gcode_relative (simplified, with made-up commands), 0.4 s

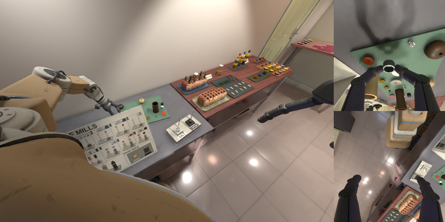R 375 -165 438, 0 0 -100, 0 100 0, 126, tips 0 -74 146, 0 74 147. L 358 595 61, 23 -29 -93, 80 61 0, 22, tips 0 19 145, 0 -20 146. Base. Head 30 48. Camera 84 43 677, 58 33 -75, 50 -87 0

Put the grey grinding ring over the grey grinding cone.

T2 G91 G1 X17.1 Y-40.0 Z79.7 A0.0 B0.0 C0.0 S7.7
